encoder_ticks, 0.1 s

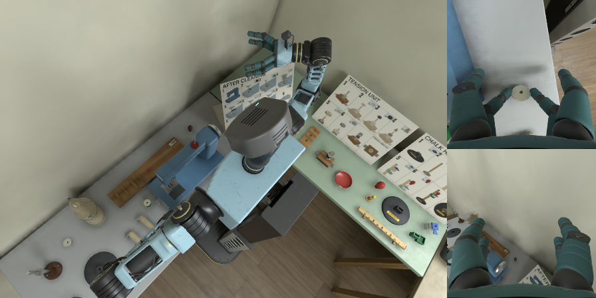R joints 12 61 66 142 -65 89 -79, 304 -265 619, 78 56 -28, 61 -79 10, 112, tips 19 -66 131, 19 66 131, -19 66 131, -19 -66 131. L joints 39 80 -114 138 26 -42 66, 124 198 38, -7 -28 -96, -97 24 0, 112, tips 19 66 131, 19 -66 131, -19 -23 132, -19 22 132. Torso joints 811. Base. Camera 0 307 1290, 18 -35 -92, -73 -68 12
2189,2742,2796,3659,1305,3057,1154,112,19,-66,131,19,66,131,-19,66,131,-19,-66,131,2489,2956,751,3622,2345,1568,2794,112,19,66,131,19,-66,131,-19,-23,132,-19,22,132,811,0,0,2048

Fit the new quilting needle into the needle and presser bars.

2189,2741,2795,3659,1305,3057,1154,112,19,-66,131,19,66,131,-19,66,131,-19,-66,131,2493,2851,758,3635,2302,1376,2798,112,19,66,131,19,-67,131,-19,-16,130,-19,14,130,811,0,0,2048
